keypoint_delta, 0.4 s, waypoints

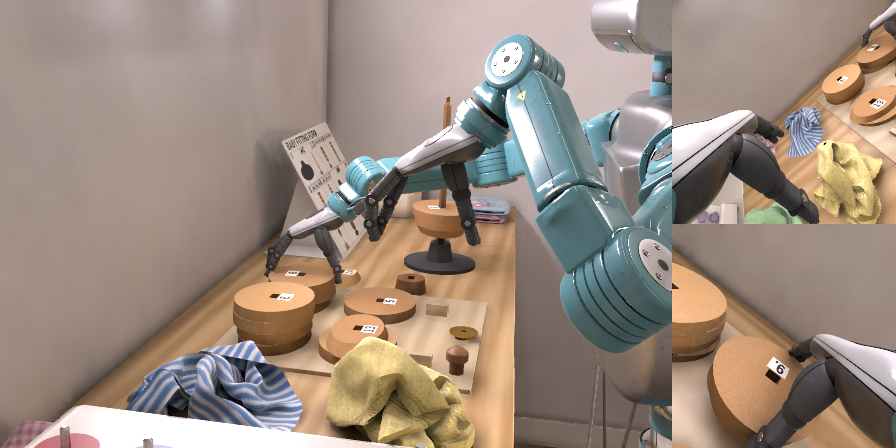R -52 456 1446, -7 98 -17, -99 -5 15, 96, tips 16 -19 119, 21 113 121, 4 108 123. L 113 237 939, 0 100 0, 98 0 -22, 96, tips 15 12 123, 21 -106 124, 4 -106 125. Base. Camera 1289, 1 24 97, 100 -2 0

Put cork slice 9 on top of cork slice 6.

R500494500500499500500500500t499515504i499480506m500494501 L500500500 B500500500
